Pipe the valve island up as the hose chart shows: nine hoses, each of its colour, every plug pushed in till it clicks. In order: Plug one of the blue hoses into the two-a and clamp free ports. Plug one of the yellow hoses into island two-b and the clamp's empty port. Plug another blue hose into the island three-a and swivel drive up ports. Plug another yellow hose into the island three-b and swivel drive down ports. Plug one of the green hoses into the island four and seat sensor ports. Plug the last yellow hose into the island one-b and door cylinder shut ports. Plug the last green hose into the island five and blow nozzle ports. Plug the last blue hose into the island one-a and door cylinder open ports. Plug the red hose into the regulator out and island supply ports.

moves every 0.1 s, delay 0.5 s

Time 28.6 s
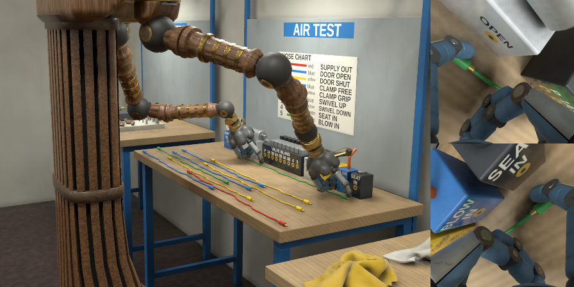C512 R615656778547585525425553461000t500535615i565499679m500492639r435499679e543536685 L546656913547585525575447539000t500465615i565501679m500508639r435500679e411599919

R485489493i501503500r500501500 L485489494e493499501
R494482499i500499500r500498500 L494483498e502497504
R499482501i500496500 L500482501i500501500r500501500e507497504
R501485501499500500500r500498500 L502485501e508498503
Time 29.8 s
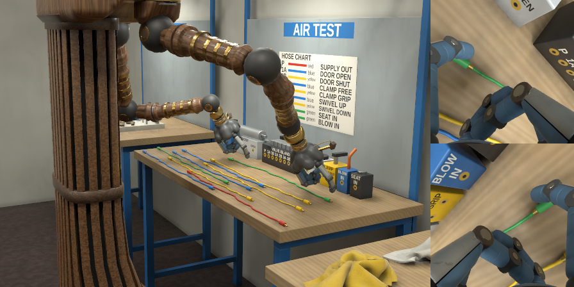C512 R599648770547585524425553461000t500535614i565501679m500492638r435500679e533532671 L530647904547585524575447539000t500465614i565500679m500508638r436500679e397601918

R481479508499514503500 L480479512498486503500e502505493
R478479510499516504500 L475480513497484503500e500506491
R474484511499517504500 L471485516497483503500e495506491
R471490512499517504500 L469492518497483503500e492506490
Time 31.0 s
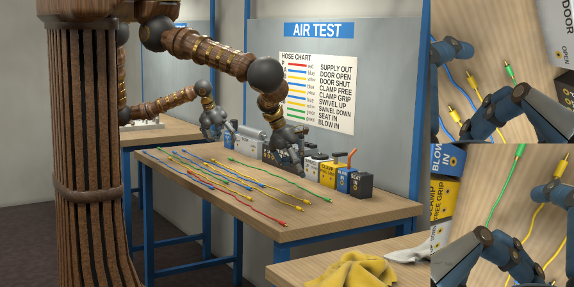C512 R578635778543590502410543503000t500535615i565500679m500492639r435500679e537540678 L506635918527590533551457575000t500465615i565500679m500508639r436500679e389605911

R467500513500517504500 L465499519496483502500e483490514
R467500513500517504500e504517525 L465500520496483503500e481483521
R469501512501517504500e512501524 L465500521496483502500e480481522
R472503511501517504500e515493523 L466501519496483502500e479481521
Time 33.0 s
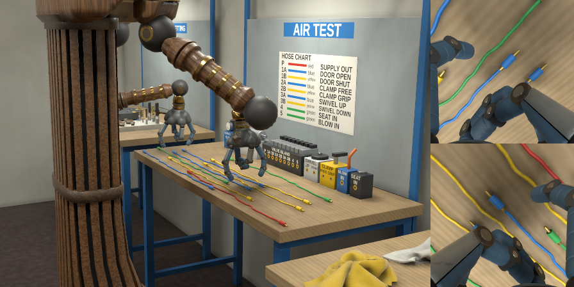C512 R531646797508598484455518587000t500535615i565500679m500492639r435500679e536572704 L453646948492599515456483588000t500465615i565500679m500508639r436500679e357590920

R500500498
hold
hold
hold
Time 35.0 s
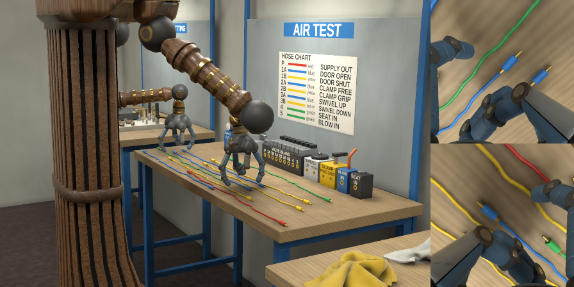C512 R529651795507598484460518590000t500535614i565500679m500494640r435500679e533574703 L454651948493598516456483588000t500465614i565500679m500507641r436500679e356586923

Rt500499503 Li499500501m500501500r501500501
Lt500500502i499500500m500501498r501500500
Lt500501503i498500500m500501499r502500500
Rt500500501 Li498500500r502500500
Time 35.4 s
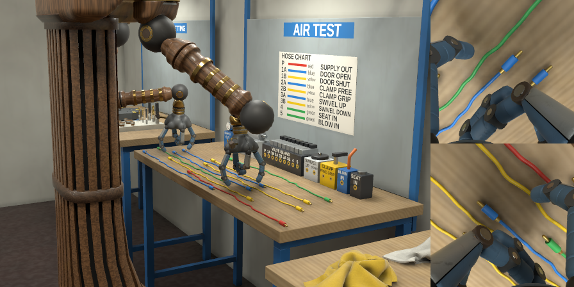C512 R529651795507598484460518590000t500535614i565500679m500494640r435500679e533574703 L454651948493598516456483588000t500465614i565500679m500507640r436500679e356586923

Lt500500502i498500500m500501499r502500500
Rt500500501 Lt500500501i498500500r502500500
Lt500499500i498500500m500501498r502500500
Rt500499503 Lt500500501i498500500r502500500
Lt500500503i498500500r502500500
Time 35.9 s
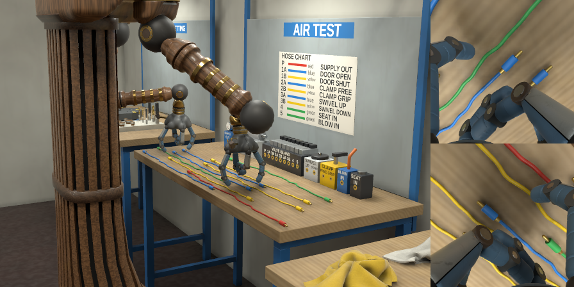C512 R529651795507598484460518590000t500535614i565500679m500494640r435500679e533574703 L454651948493598516456483588000t500465614i564500679m500507641r437500679e356586923

Rt500500502 Li498500500r502500500
Rt500500501 Li498500500r502500500
Lt500501502i498500500r502500500
Rt500500501 Li498500500r502500500
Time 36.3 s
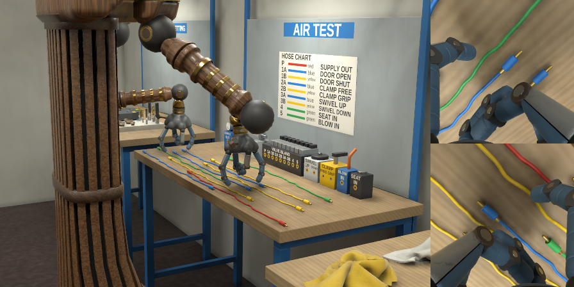C512 R529651795507598484460518590000t500535614i565500679m500494640r435500679e533574703 L454651948493598516456483588000t500465614i561500679m500506641r439500679e356586923

Ri499500500m500499499r501500500 Lt500500501i498500500r502500500
Rt500499502 Li498500500r502500500
Rt500499503i498500500r502500500 Lt500500502i498500499r502500499
Rr502500500 Lt500501503i498500500r502500500
Rt500500501i498500500r502500500 Li498500500r502500500
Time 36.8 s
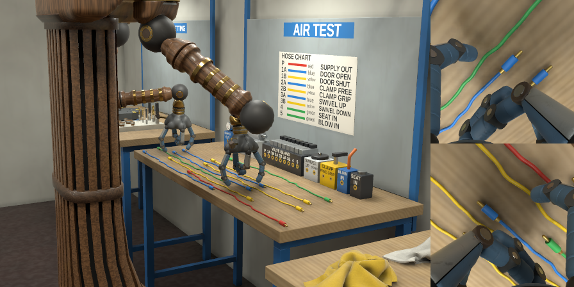C512 R529651795507598484460518590000t500535614i565500679m500494640r435500679e533574703 L454651948493598516456483588000t500465614i559500679m500506640r441500679e356586923

Ri498500500r502500500 Lt500500501i498500499r502500499
Rt500500501i498500500r502500500 Lt500500502i498500500r502500500
Ri498500500r502500500 Lt500501503i498500500m500501499r502500500
Rt500500503i498500500r502500500 Lt500501503i498500500r502500500
Ri498500500r502500500
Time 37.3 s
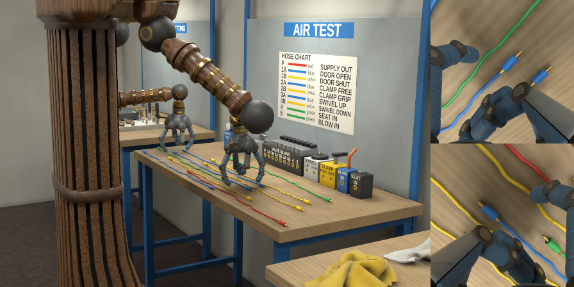C512 R529651795507598484460518590000t500535614i564500679m500494640r437500679e533574703 L454651948493598516456483588000t500465615i556500679m500506641r444500679e356586923

Ri498500500r502500500 Li498500500r502500500
Rt500499502i498500500r502500500 Lt500500502i498500499r502500499
Ri498500500r502500500
R500500499t500499506i488500498m500494492r512500498 L499502499t500501504i488500497m500506491r512500497
R500501499m500494492 L499506500i489500497r511500497e501495506
R500503498t500500507i488500497m500494491r512500497 L499509501t500501504i489500497r511500497e501492509
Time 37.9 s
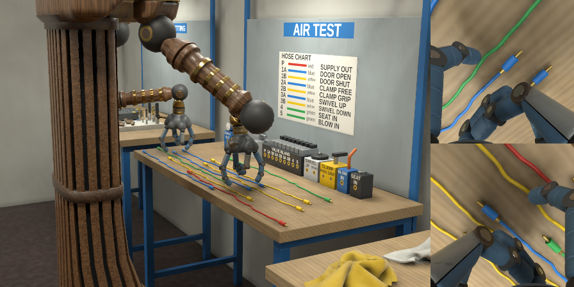C512 R529651795507598484460518590000t500535615i561500679m500494641r439500679e533574703 L454651948493598516456483588000t500466615i553500679m500506642r447500679e356586923

R500505498i489500497r511500497 L499509501i489500496m500506491r511500496e501492509
R500507498i489500496r511500496 L498509501500500500500t500500505i489500496m500506491r511500496e501492508
R500508498i489500496r511500496 L499509501i489500495r511500495e501492508
R500508497t500498504i489500496m500494491r511500496 L499509501t500500506i490500495r510500495e501492508
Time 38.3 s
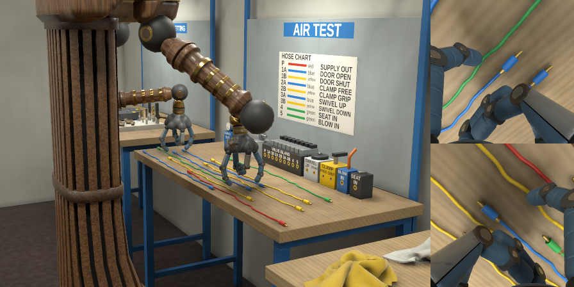C512 R529651795507598484460518590000t500535615i557500679m500494640r443500679e533574703 L454651948493598516456483588000t500465615i549500677m500506642r451500677e356586923

R500509497t500498503i489500495r511500495 L498509500t500500507i490500495r510500495e501492508
R500510498i490500495r510500495 L499511501i490500495r510500495e501495505
R501510499i490500495r510500495 L501511503t500501504i490500494m500506491r510500494
R501509499t500500505i490500494r510500494 L502511503i490500494m500506491r509500494
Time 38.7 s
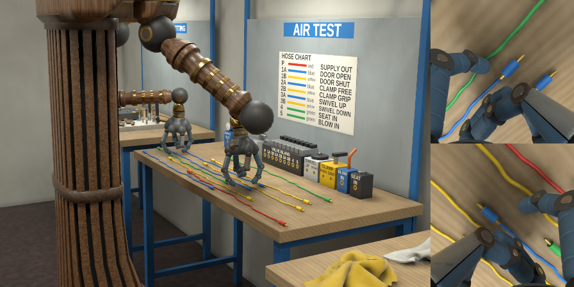C512 R529653794507598484460518590000t500535616i542500675m500494641r459500675e533575702 L454656949493598516456483588000t500466615i535500673m500507639r466500673e355583927

R501508499t500500506i490500494m500495492r510500494 L502510503i491500494r509500493
R500506499t500500507i491499494r509500494 L501508502i491499494r509500493
R499505499i491499494r509500494 Lt500501505i491499493r509500493
Ri491499493r509500493 Lt500500506i492499494r508500493
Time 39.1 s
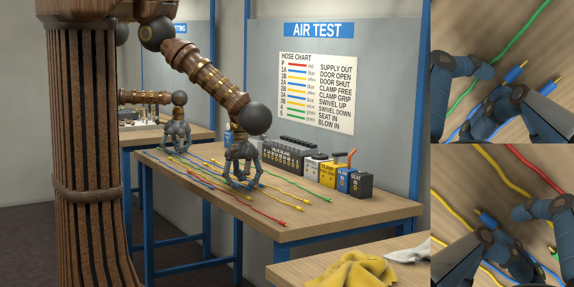C512 R529657793507598484460518590000t500534615i529500669m500493639r472500669e532576702 L453658949491598515457482588000t500465615i527500666m500506640r478500667e355579930

R498502498t500499504i492500493r508500493 Lt500500507i492499493r508500493
R498501498500500500500i492501493r508501493 Li492498493
R498501498 L500498499
R498500498 L499495499t500502504i494498495
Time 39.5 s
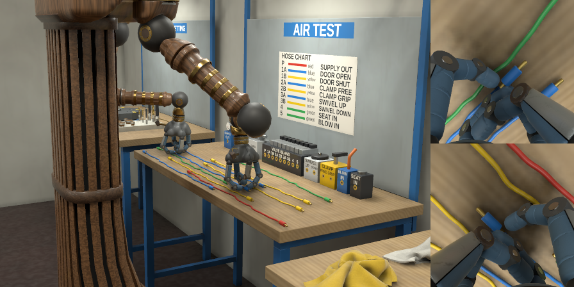C512 R530661793507598484460518590000t500535615i517500661m500493639r484500661e531576702 L453660949492598515457483588000t500465615i519501657m500507639r489500659e356579930

R498498499t500499505 L499492499
R499495499t500499506 L499489499e501492507
R499492499 L500485499t500501505e501483515
R499489499 L500482499r506500494e501480517
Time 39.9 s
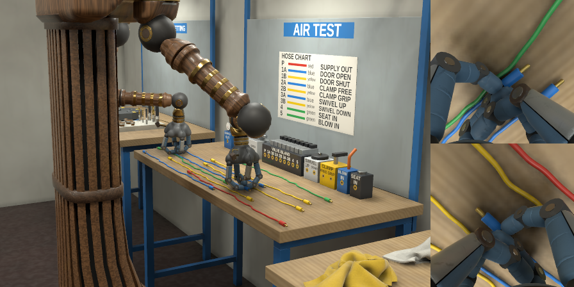C512 R530661793508598484460518590000t500535615i512500657m500494640r487500657e531576701 L454661950493598516457483588000t500465615i514500651m500506639r491500657e355580930

R500486499 L499480499t500500506
R500483499 L499483499t500500507
R499481499 Li495499496
R499484499 L500498499t500501507
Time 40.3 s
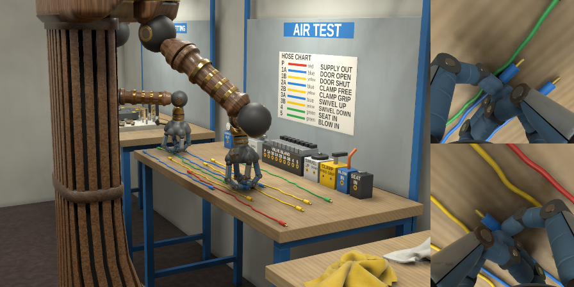C512 R530660793507598484460518590000t500535615i512500657m500493639r487500657e531576701 L453658950493598516456483588000t500466614i513500651m500507639r493500656e355578931

R500492499 Lt500502505
Lt500502504
L499499499
Lt500501505
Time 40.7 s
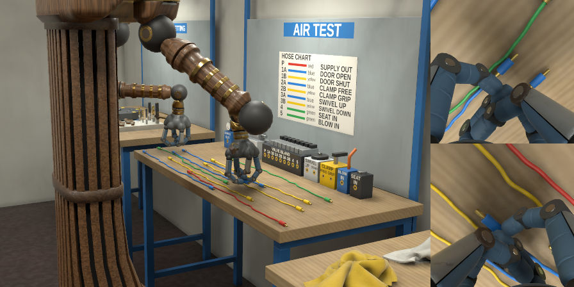C512 R529654793507598484460518590000t500535615i512500657m500494640r487500657e532575701 L453651950493598516456483588000t500465615i513500651m500507638r493501656e354571936

Lt500501506i495500501r503499501
Lt500501507i508500507r491499507
hold
Lt500501507i509500506r491500506
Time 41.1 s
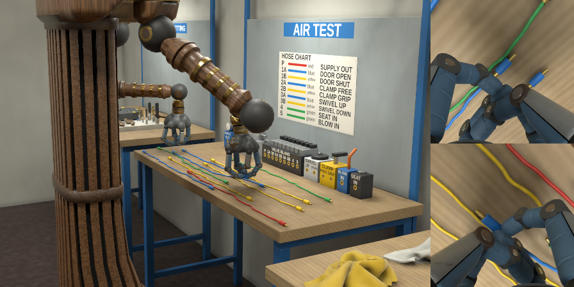C512 R530650793507598484460518590000t500535615i512500657m500494639r487500657e533573701 L453651950493598516456483588000t500465614i513500651m500507639r493500656e354571936

Li509500506r491500506
Lt500501504i509500506r490500506
Li509500506r490500506
Li510500505r490500505
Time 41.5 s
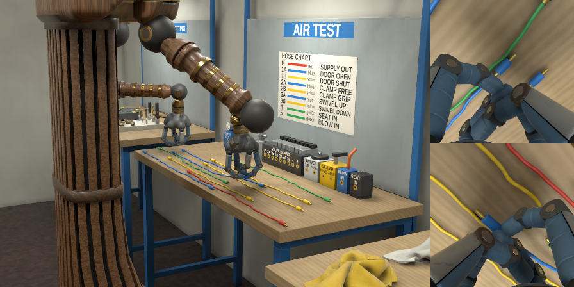C512 R530650793507598484460518590000t500535615i512500657m500494640r487500657e533573701 L453651950493598516456483588000t500465615i513500654m500507639r493500658e354571936

Li510500505r490500505
Lt500501505i510500504r489500504
Lt500500506i510500504r489500504
Lt500500507i511500504r489500504
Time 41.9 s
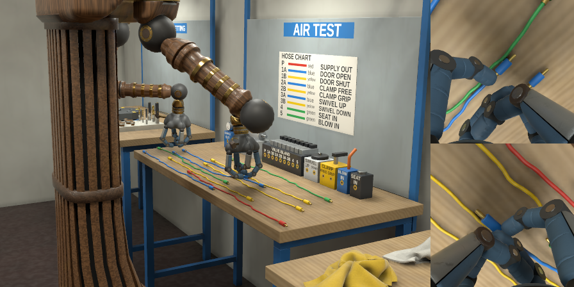C512 R530650793507598484460518590000t500535615i512500657m500494639r487500657e533573701 L453651950493598516456483588000t500465615i525500662m500507640r480500666e354571936

Li511500504r489500504
L500497498i513500504m500508490r484500504
L500495497t500501506i511500504m500508490r485500503
L501493497t500501505i509500503m500508489r486500502
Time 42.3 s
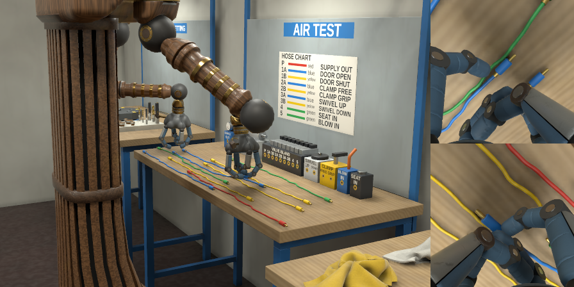C512 R530650793507598484460518590000t500535615i512500657m500494639r487500657e533573701 L453651950493598516456483588000t500466615i537500668m500507639r468500673e354571936

L501491496i507500503r487500500
L501491496t500501506i506500503
L501492497500500501500i505500503e505491509
L500494498t500500507i504500502e505489510
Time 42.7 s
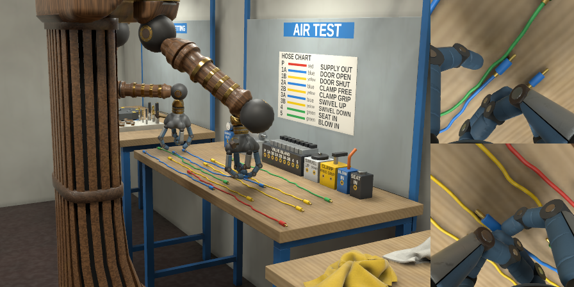C512 R530650793507598484460518590000t500535615i512500657m500494640r487500657e533573701 L453650950493598516456483588000t500465615i550500673m500506640r454500678e354571936

L500497498m500508489e503495505
hold
Lt500501507
hold
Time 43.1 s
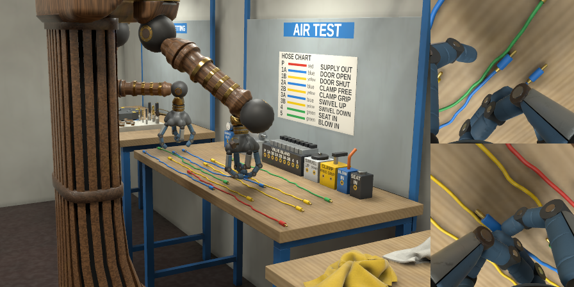C512 R530650793507598484460518590000t500535615i512500657m500493639r487500657e533573701 L454647948493598516457483588000t500465615i561500677m500507639r437500679e355571936

L501500505500500499500
L505501515501500497500
L509501526503500495500
L511502536504500493500
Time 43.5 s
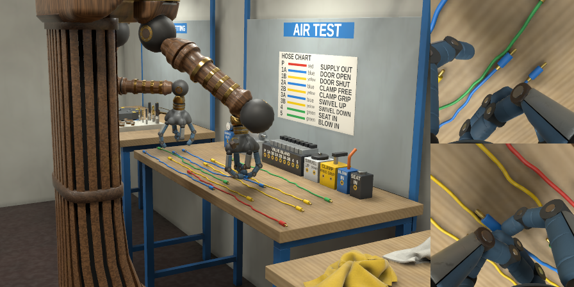C512 R530650793507598484460518590000t500535615i512500657m500494640r487500657e533573701 L454646948492598516457482588000t500465615i564500679m500507638r435500679e356568939

L511504534503500493500
L508508524502500495500
L504511513502500497500
L501512504
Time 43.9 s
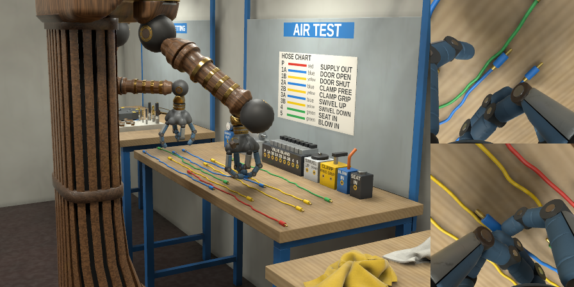C512 R530650793507598484460518590000t500535615i512500657m500493639r487500657e533573701 L455646951494599516456483588000t500465615i564500679m500508638r435500679e356568939

L499510500m500507490
L498507498
L495503496
L490501494i501500500
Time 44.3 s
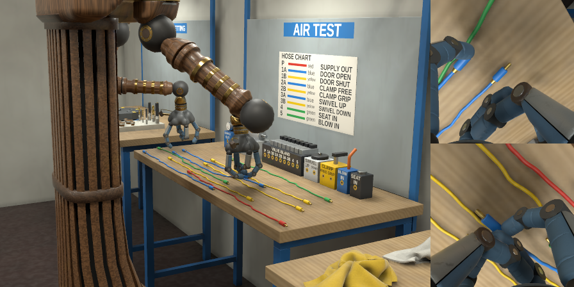C512 R530650793507598484460518590000t500535615i512500657m500494640r487500657e533573701 L461649965502598519455484588000t500465614i564500679m500508638r435500679e356567939

L489500490i503500500
L492500486i506500500
L498500482i508499501
L505500477i509498501
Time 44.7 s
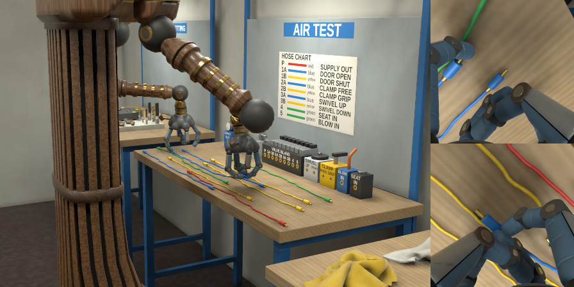C512 R530650793507598484460518590000t500535615i512500657m500493639r487500657e533573701 L461654967503598521455483588000t500465615i564500679m500508638r435500679e356569938

L511500474i508496501
L513500473i505494501
L511497476i501492502
L509492480i495491501
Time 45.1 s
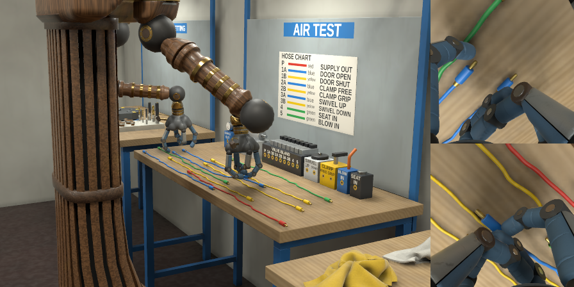C512 R530650793507598484460518590000t500535615i512500657m500494640r487500657e533573701 L457654963503598521455483587000t500465614i563501678m500508637r435500679e352569936

L501487486499500501500i492497500
L489485492498500504500i494504499
L481489497497500506500i498506499
L478496498496500507500
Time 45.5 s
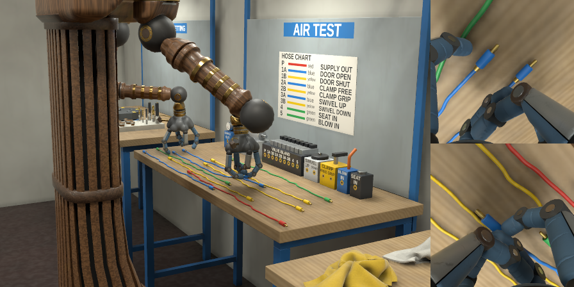C512 R530650793507598484460518590000t500535615i512500657m500493639r487500657e533573701 L460654953503598521455483588000t500465615i570501679m500508638r435500679e355572935

L483500499497500506500
L492501499i501501500
hold
hold
